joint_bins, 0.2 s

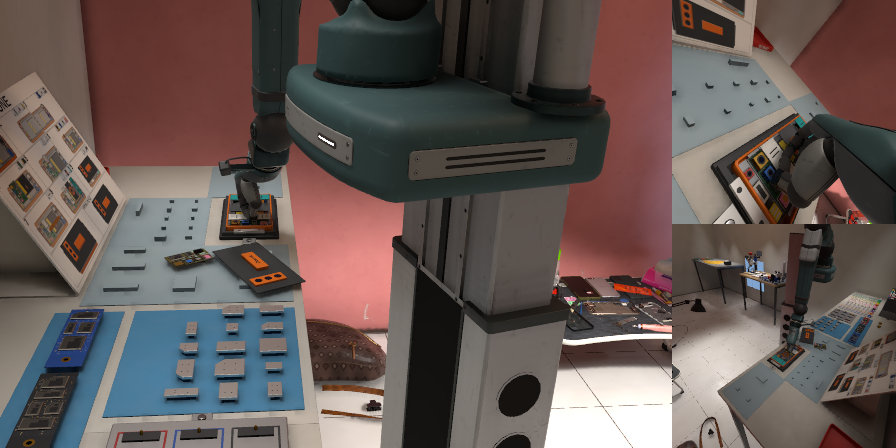R joints 89 69 109 -35 1, 83 -498 11, 1 -1 -100, 1 -100 1, 0, tips 19 42 102, 19 54 103, 7 44 69. Torso joints 802. Base. Camera 397 742 527, -34 -86 -38, -93 36 3

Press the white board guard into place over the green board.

128 123 131 129 128 0 127 123 130 128 132 130 128 128 129 128 128 128 128
